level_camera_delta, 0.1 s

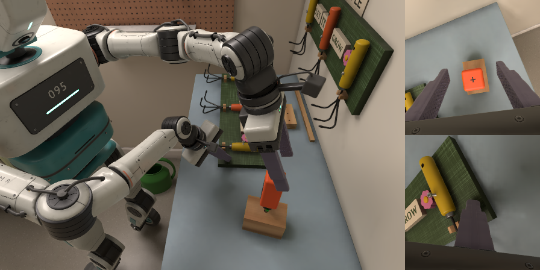R 50 649 527, 53 80 26, -59 58 -57, 0. L 150 420 310, 36 93 -12, -32 0 -95, 80. Base. Camera 1545, -3 71 70, 100 5 0

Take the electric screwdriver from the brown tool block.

R500504499499500501500 L502509501500499501500 B500500500
